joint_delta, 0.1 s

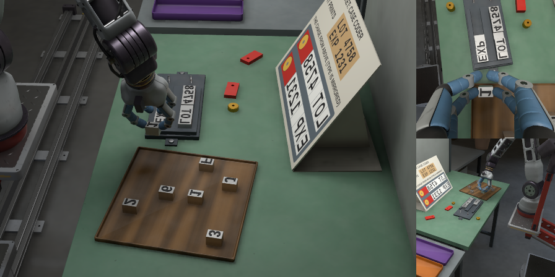R joints 20 14 133 37 43 -42, 679 -27 92, 8 41 -91, 99 -14 3, 6, tips 18 -13 143, 18 9 142, -18 20 146, -18 -21 146. Torso joints 355. Camera 857 -1201 927, -4 80 -60, 100 5 -1

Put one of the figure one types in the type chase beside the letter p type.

R425478531556465484499t500500500i500500500m500488496r500512496
